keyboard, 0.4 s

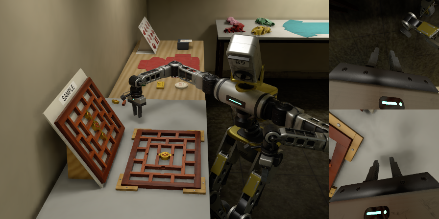R -178 970 1732, 0 100 -1, -72 0 69, 31. L 401 931 1114, 0 100 0, 44 0 90, 29. Base. Camera 1028, -1 48 88, 100 2 0

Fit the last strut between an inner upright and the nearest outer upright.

R> a37 w82 i6 q12 l4
